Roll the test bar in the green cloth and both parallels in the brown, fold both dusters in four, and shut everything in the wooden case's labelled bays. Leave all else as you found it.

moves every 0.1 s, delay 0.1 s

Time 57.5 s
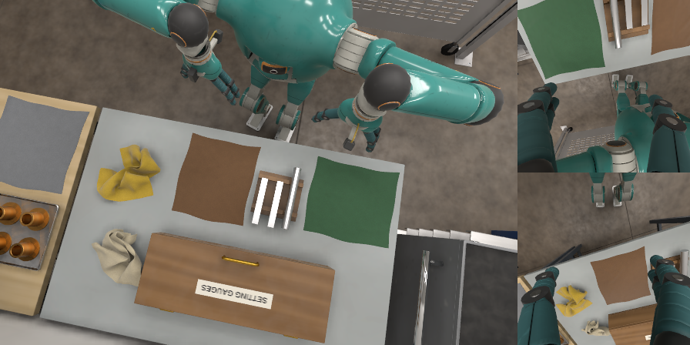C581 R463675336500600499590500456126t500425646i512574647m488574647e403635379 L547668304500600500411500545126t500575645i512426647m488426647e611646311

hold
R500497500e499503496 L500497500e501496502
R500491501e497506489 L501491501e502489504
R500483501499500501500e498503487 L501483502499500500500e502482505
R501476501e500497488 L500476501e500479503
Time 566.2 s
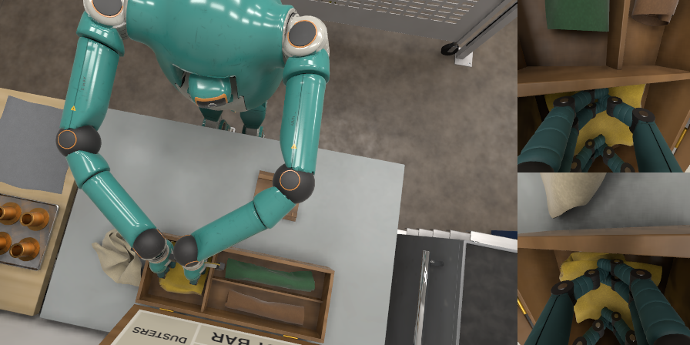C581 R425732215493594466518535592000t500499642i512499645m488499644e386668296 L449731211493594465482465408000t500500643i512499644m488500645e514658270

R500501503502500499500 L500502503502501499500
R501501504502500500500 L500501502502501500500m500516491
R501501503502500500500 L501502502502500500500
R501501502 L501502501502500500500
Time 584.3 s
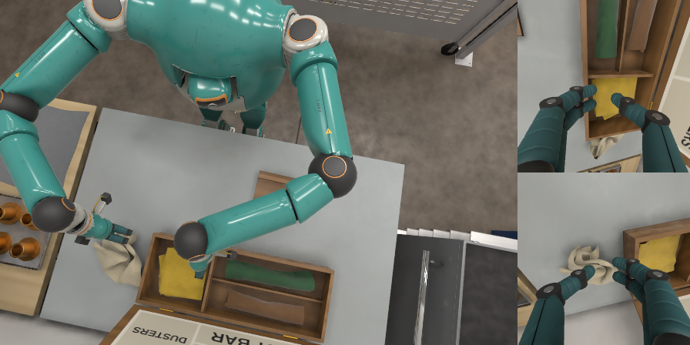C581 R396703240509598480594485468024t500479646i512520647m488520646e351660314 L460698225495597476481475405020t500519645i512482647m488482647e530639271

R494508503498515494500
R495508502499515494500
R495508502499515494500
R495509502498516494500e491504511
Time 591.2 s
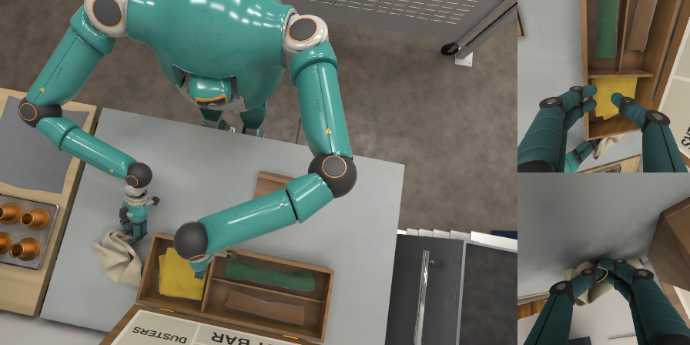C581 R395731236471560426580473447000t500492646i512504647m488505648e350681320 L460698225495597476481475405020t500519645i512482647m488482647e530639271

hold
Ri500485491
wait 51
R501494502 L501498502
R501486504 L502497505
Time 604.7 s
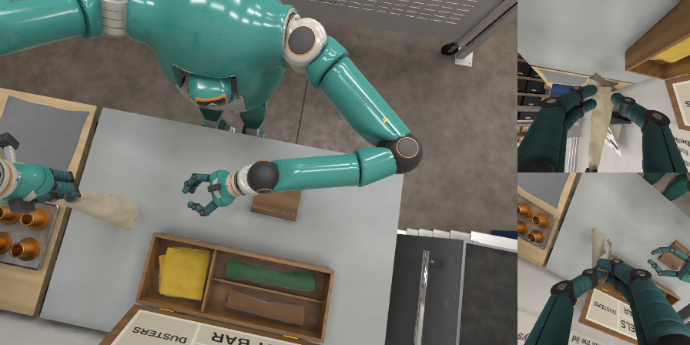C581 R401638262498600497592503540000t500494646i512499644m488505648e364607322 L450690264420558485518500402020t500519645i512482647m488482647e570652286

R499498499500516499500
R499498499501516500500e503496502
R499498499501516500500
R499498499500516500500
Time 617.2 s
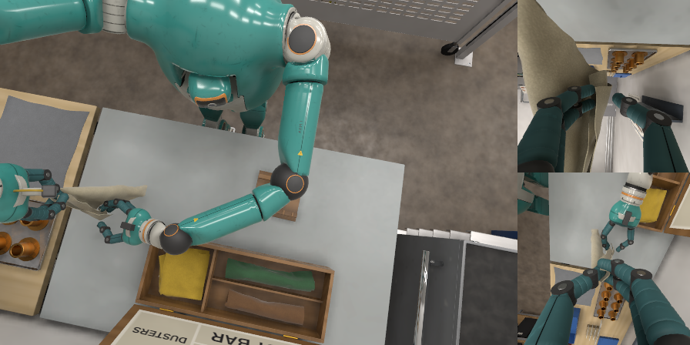C581 R398636259500600500507500400000t500495645i512499644m488503647e369601324 L394690251409536522477500403022t500520645i512481647m488481647e513675273

Lt500495500i500505500m500505500
Lt500495500i500505500m500505500
Lt500495500i500505500m500505500
Lt500495500i500505500m500505500
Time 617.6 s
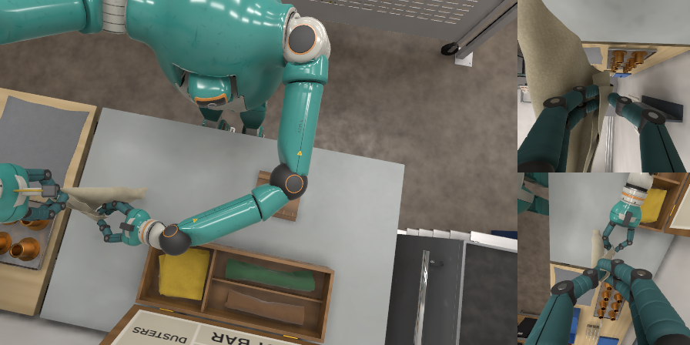C581 R398636259500600500507500400000t500495645i512499644m488503647e369601324 L394690251409536522477500403010t500514645i512487647m488487647e513675273

Lt500495500i500505500m500505500
Lt500495500i500505500m500505500
Lt500495500i500506500m500505500
Lt500495500i500506500m500506500
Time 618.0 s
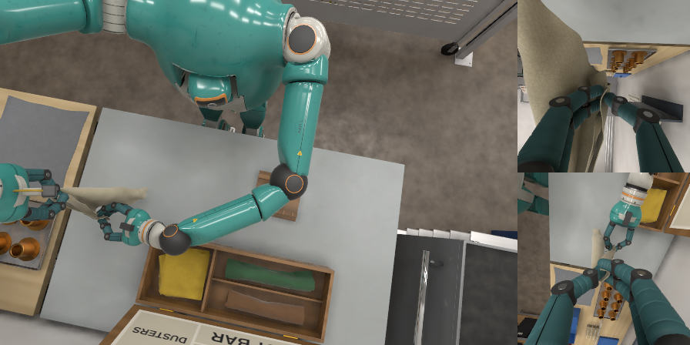C581 R398636259500600500507500400000t500495645i512499644m488503647e369601324 L394690251409536522477500403000t500508646i512492647m488493647e513675273

Lt500495500i500506500m500506500
Lt500497499i500503499m500503499
Lt500486494i500511495m500511495
Lt500477487i500519490m500519490
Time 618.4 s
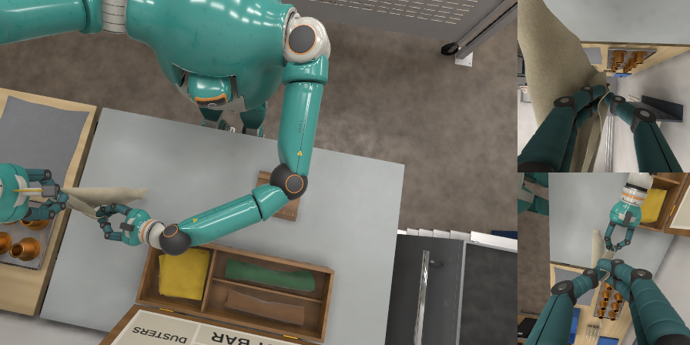C581 R398636259500600500507500400000t500495645i512499644m488503647e369601324 L394690251409536522477500403000t500507647i512494648m488494648e513675273

Lt500471482i500523487m500524487
hold
hold
hold
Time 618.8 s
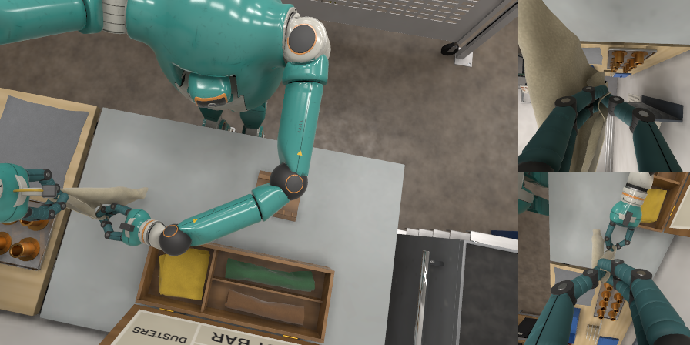C581 R398636259500600500507500400000t500495645i512499644m488503647e369601324 L394690251409536522477500403000t500504645i512498646m488495648e513675273

hold
hold
hold
hold
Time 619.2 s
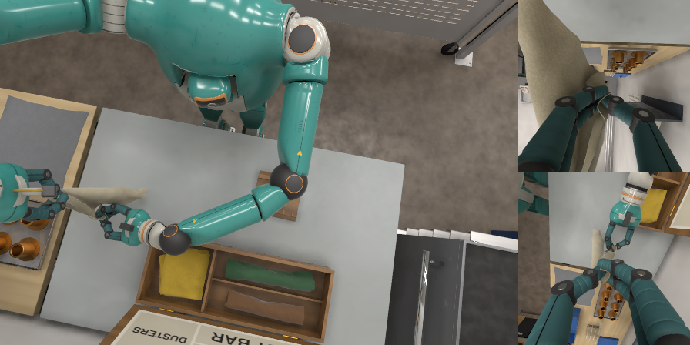C581 R398636259500600500507500400000t500495645i512499644m488503647e369601324 L394690251409536522477500403000t500504645i512498646m488495648e513675273

hold
L501500500
R500500500500499500500 L507499500500500499500
R500500500500497500500 L514497499500500497500
R500500500500495500500 L522495498499500495500
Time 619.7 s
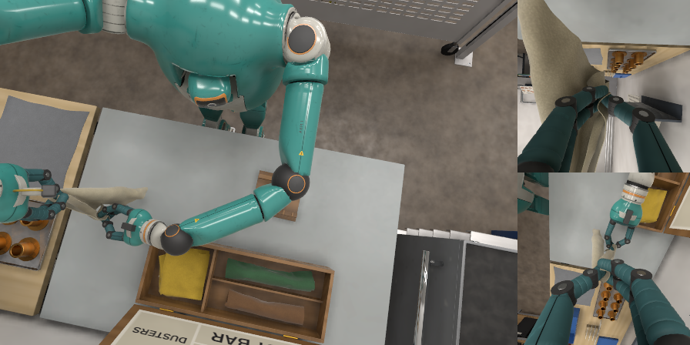C581 R398636259500600500507500400000t500495645i512499644m488503647e369601324 L395689251410537522477500403000t500504645i512498646m488495647e514675273

R500501500500494500500e500498501 L527493497498500494500
R500501501500494500500 L527493498498500494500
R501500501500493500500 L525494498499500494500
R500502500500491500500 L522497499499500493500
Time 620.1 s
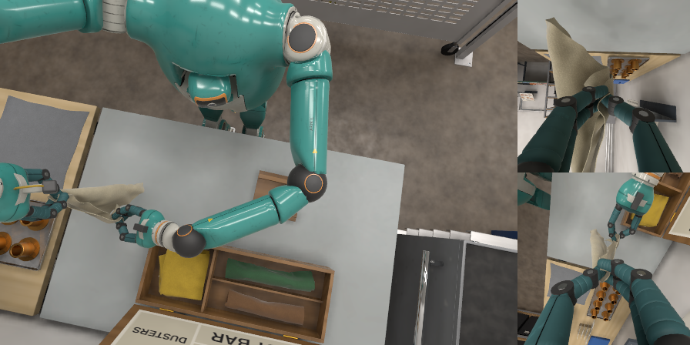C581 R398636259500600500517500401000t500495645i512499644m488504647e369600325 L407687250413545520477500403000t500504645i512498646m488495648e523669271

R500502500500489500500 L518496499499500493500
R500502501500487500500 L515495499499500494500
R500502501500486500500 L514497500499500494500t500475484
R500502501500485500500 L513498500499500494500
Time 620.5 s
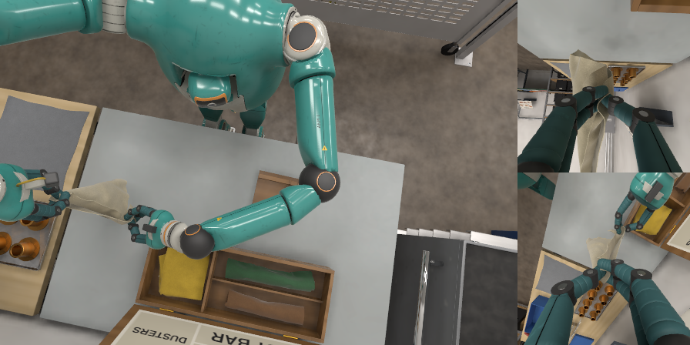C581 R398637259500600500531500405000t500495645i512499644m488504647e368601324 L414685249417553519478500403000t500503645i512498646m488495648e529663271

R501502500500484500500 L512497500499500494500
R501502500500484500500 L511497500499500494500
R501503501500485500500e498500500 L511497500498500494500
R500503501500485499500 L510498500498499495500
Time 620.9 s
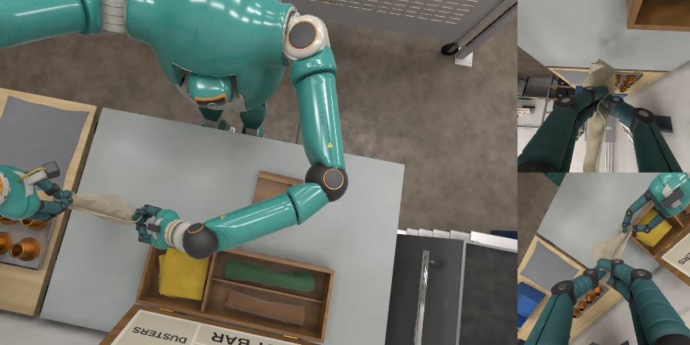C581 R398638260500600500552500415000t500496645i512499644m488504647e367603324 L419685249422560518478500402000t500503645i512498646m488495648e532658271

R501503501500485499500 L509499500499499495500
R501502501500484500500 L508496500499500494500
R501504500500484500500 L509498501499500494500
R501505500500485500500 L509498501499500494500
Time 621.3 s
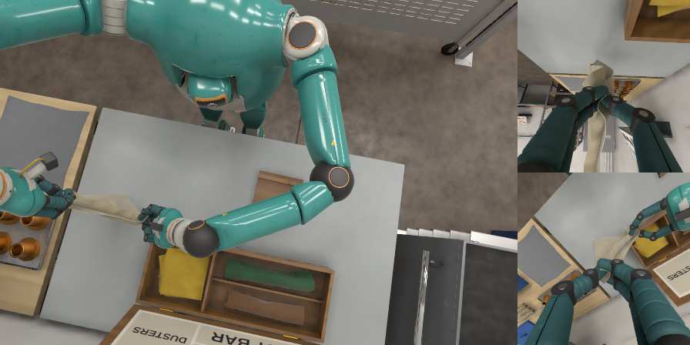C581 R398640260500600500572500431000t500496645i512499644m488504647e366604324 L424684249428567516479500402000t500503645i512498646m488495648e534654270

R501504500500485500500 L509498500499500494500
R501503501500484500500e498500501 L508497500499500494500i500520489
R501503501500484500500 L509497501499500494500
R501504501500485500500 L509498501498500494500
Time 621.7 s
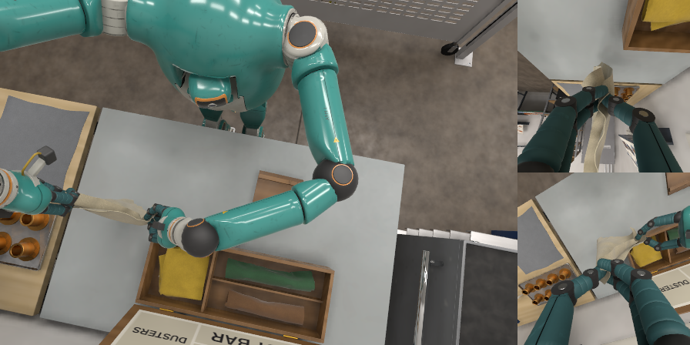C581 R399641260500600500585500447000t500496645i512499644m488504647e365605323 L428683249433573515479500402000t500503645i512498646m488495648e534650270

R501503501500485500500 L509495500498500495500
R500505501500485500500 L509497501499500495500
R501504500500485499500 L509497501499500494500
R501504500500484499500 L509498501499500494500
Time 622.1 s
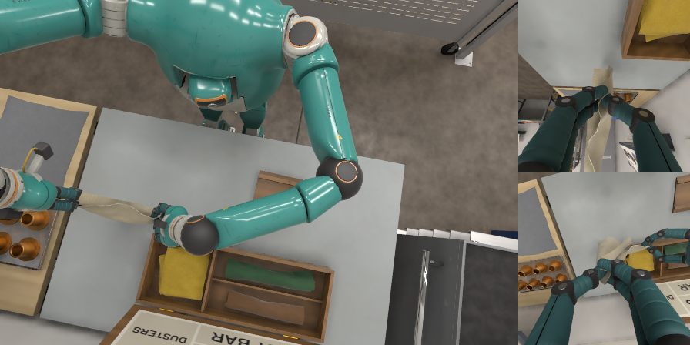C581 R399643260500600500595500470000t500496645i512499644m488504647e364607323 L432682250440579512479500402000t500503645i512498646m488495648e535646271

R501505501500484500500 L509497501499499494500
R501505501500484500500e498502500 L510497501499499494500
R501505501500485500500e499500501 L509496501499500495500
R501506501500485500500 L508497501499500495500
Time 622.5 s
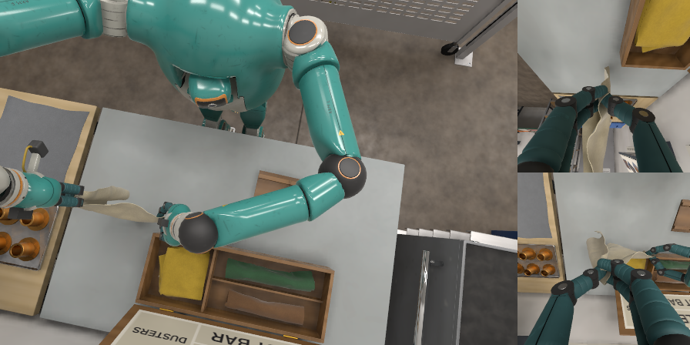C581 R400645261500600500600500493000t500496645i512499644m488504647e362608322 L437680250447584511480500402000t500503645i512497647m488495648e536642271

R501507500500485500500 L508498500499500494500
R501506500500485500500 L508497501499500494500
R502505501500484500500 L508495501499500494500
R502505501500484500500 L508496501499500494500
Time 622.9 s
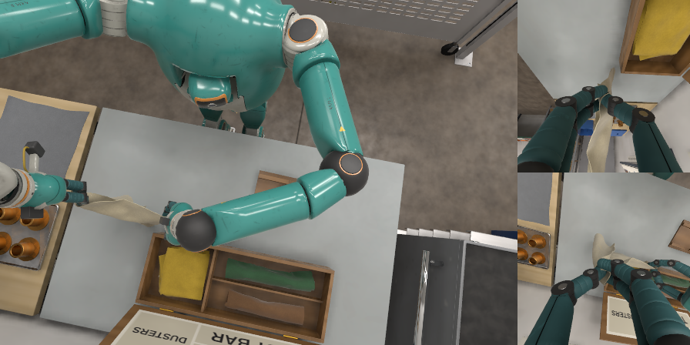C581 R400648261500600500599500516000t500496645i512499644m488504647e362610322 L440679250454588509480500402000t500503645i512497647m488495648e536638272

R501506501500485500500 L508496501499500494500
R501506501500485500500 L507496501499500495500
R501506501500485499500 L508496501499500494500
R502506501500484499500 L508496502499499494500
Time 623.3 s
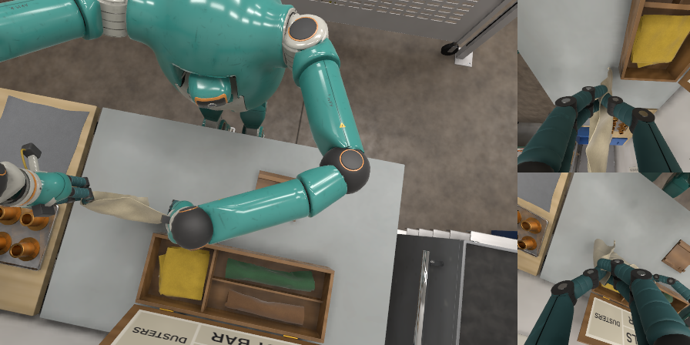C581 R401650261500600500592500538000t500496645i512499644m488504647e360612321 L444678251461592508480500402000t500502644i512497647m488495648e535635273

R501506501500484500500e498502500 L507494502499499494500
R501507501500485500500e498501501 L507495502499500494500
R501507501500485500500 L506494501499501494500
R501506501500485500500 L506493501498500494500
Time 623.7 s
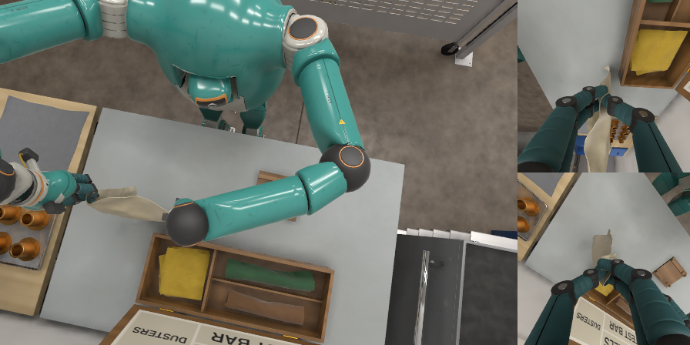C581 R401653262500600500583500556000t500496645i512499644m488504647e359613321 L447676251469595506481500402000t500502644i512498647m488495648e534632273

R501507501500484500500 L506493502498500493500
R502507501500484500500 L506493502499500493500
R502507501500485500500 L506492502499500493500
R502507501500485500500 L506492502499500494500
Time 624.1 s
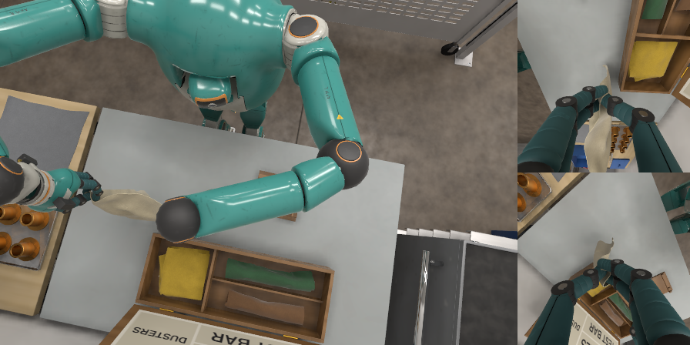C581 R402656262500600500565500576000t500496645i512499644m488504647e358615320 L450672252479598504481500402000t500502644i512498647m488495648e532628274

R501508501500485499500 L506491501499500494500
R501508501500485499500 L505491501499500493500
R501508501499484500500e498501501 L505491502499500493500
R502508501499484500500 L505490503499500494500
